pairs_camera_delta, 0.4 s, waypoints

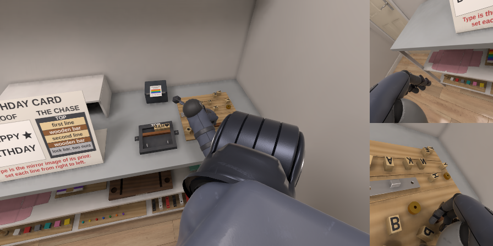R 87 16 816, -1 67 75, 67 -55 50, 22, tips 15 21 124, 15 73 125, 6 44 73, -10 40 65, -21 39 59. L -600 368 415, 0 67 75, 87 37 -33, 96, tips 15 12 123, 21 -106 124, 4 -106 125, -13 -107 122, -28 -104 102. Base. Head -60 48. Camera 654, 0 -67 -75

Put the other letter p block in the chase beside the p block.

R: position x=+0 y=+0 z=+0 rotation rx=-0.1 ry=-12.3 rz=-13.9 grip=-1 thumb thumb_x=+0 thumb_y=+0 thumb_z=+0 index index_x=+0 index_y=+0 index_z=+0 middle middle_x=+0 middle_y=-1 middle_z=+1 ring ring_x=+0 ring_y=+0 ring_z=+0 little little_x=+0 little_y=+0 little_z=+0 | base forward=+0 left=+0 turn_left=+0.0 | head pan=+0.1 tilt=+0.0
